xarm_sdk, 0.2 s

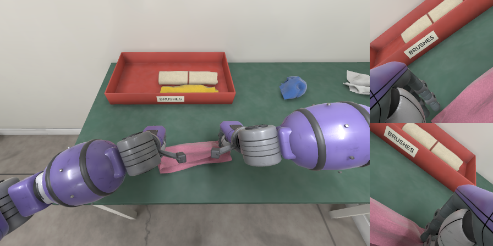R 394 -126 74, 0 0 -100, 100 3 0, 0, tips 14 44 124, 22 50 125, 6 53 126, -13 47 122. L 382 79 66, 0 1 -100, -100 -4 0, 21, tips 14 -28 123, 23 -64 127, 3 -64 126, -13 -62 122. Base. Head 0 54. Camera 140 0 549, 59 0 -81, 0 -100 0
right.set_servo_cartesian([393.6, -126.1, 74.3, -179.7, -0.2, 91.9])
right.set_gripper_position(0)
right.move_thumb(13.5, 44.3, 123.7)
right.move_index(21.6, 50.0, 125.2)
right.move_middle(5.9, 52.9, 126.2)
right.move_ring(-12.7, 46.9, 121.8)
left.set_servo_cartesian([382.4, 78.7, 65.9, 179.8, 0.3, -87.7])
left.set_gripper_position(189)
left.move_thumb(13.6, -27.9, 123.3)
left.move_index(22.8, -64.3, 127.2)
left.move_middle(2.5, -64.2, 126.5)
left.move_ring(-12.6, -61.9, 121.8)
base.move(0.0, 0.0, 0.0)
head.move(0.1, 54.1)

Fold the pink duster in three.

right.set_servo_cartesian([393.5, -126.1, 74.1, -179.7, -0.2, 91.9])
right.move_thumb(20.6, 81.0, 102.1)
right.move_index(19.0, 29.5, 114.0)
right.move_middle(5.2, 39.5, 119.4)
right.move_ring(-12.7, 47.6, 121.8)
left.set_servo_cartesian([379.4, 73.7, 58.9, 179.8, 0.3, -86.7])
left.set_gripper_position(319)
left.move_thumb(14.6, -20.9, 123.3)
left.move_index(21.8, -72.3, 126.2)
left.move_middle(3.3, -71.0, 125.2)
left.move_ring(-12.6, -70.9, 121.8)
base.move(0.1, 0.0, 0.0)
head.move(-0.1, 54.1)
